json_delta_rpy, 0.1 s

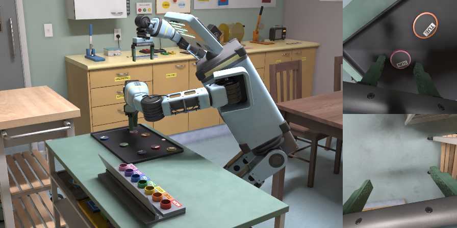R 523 -342 335, 1 0 -100, 76 65 1, 110. L 534 18 41, 1 0 -100, 17 98 0, 55. Base. Camera 223 1935 702, 6 -95 -29, -100 -6 0

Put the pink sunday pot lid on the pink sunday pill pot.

{"left": {"position": {"x": 0.3, "y": 0.0, "z": -6.5}}}
